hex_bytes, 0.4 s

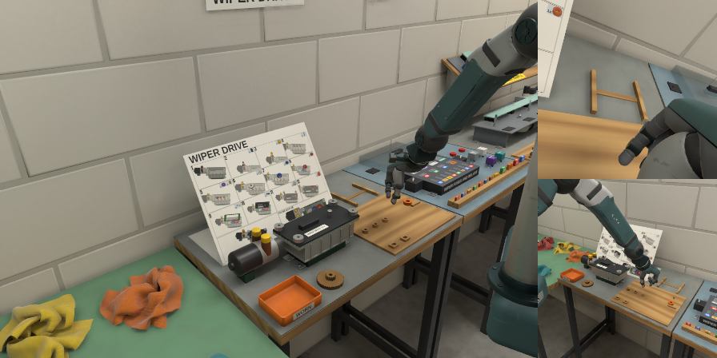R 333 539 1028, -15 98 -9, -7 8 99, 14, tips 16 26 124, 16 66 124, 6 44 73. Base. Camera 1472, -2 41 91, 100 4 0

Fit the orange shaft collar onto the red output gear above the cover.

4B3AD884169A974AA8CB57FA7FE8037FA81C7FC8017FF809800800800
